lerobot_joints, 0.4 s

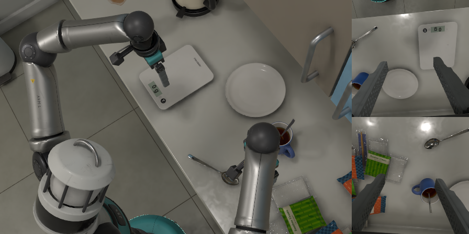R joints 124 28 -106 77 -62 98 -133, 449 -115 302, 0 0 -100, 0 100 0, 80. L joints 148 49 -126 94 124 -99 36, 376 251 336, 2 0 -100, 0 100 0, 73. Torso joints 301. Camera 237 -341 1434, 9 38 -92, 84 -53 -13
{"right_j1.pos": 123.5, "right_j2.pos": 27.7, "right_j3.pos": -105.6, "right_j4.pos": 76.6, "right_j5.pos": -61.6, "right_j6.pos": 97.9, "right_j7.pos": -133.2, "right_grip.pos": 100, "left_j1.pos": 147.6, "left_j2.pos": 49.3, "left_j3.pos": -125.8, "left_j4.pos": 93.6, "left_j5.pos": 124.1, "left_j6.pos": -98.9, "left_j7.pos": 35.7, "left_grip.pos": 91, "t1.pos": 300.7}

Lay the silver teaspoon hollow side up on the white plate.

{"right_j1.pos": 123.7, "right_j2.pos": 30.9, "right_j3.pos": -105.8, "right_j4.pos": 77.6, "right_j5.pos": -62.6, "right_j6.pos": 98.6, "right_j7.pos": -135.3, "right_grip.pos": 100, "left_j1.pos": 139.8, "left_j2.pos": 42.5, "left_j3.pos": -121.5, "left_j4.pos": 96.8, "left_j5.pos": 118.1, "left_j6.pos": -85.5, "left_j7.pos": 45.3, "left_grip.pos": 77, "t1.pos": 300.7}
